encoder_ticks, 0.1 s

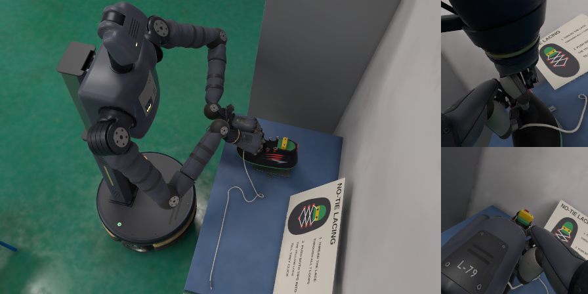R joints 32 9 -61 103 -9 -79 66, 520 58 107, 23 16 -96, 97 1 24, 0, tips 18 38 107, 22 52 108, 7 45 63, -10 42 56, -22 42 51. L joints 47 41 -95 115 -36 -70 107, 522 81 111, 63 -17 -76, -77 3 -64, 5, tips 17 -32 106, 18 -61 108, 6 -43 74, -10 -41 64, -21 -40 58. Torso joints 759. Base. Camera 519 -817 1637, -8 48 -87, 97 23 4
2409,2156,1354,3219,1951,1155,2801,0,18,38,107,22,52,108,7,45,63,-10,42,56,-22,42,51,2583,2510,972,3354,1643,1252,3264,5,17,-32,106,18,-61,108,6,-43,74,-10,-41,64,-21,-40,58,759,0,0,2048

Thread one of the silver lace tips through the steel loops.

2409,2154,1347,3219,1938,1151,2802,0,19,47,101,21,43,103,7,46,62,-10,44,55,-21,42,51,2575,2520,974,3361,1626,1262,3286,7,18,-30,107,18,-61,108,6,-43,74,-10,-41,65,-21,-40,60,759,0,0,2048
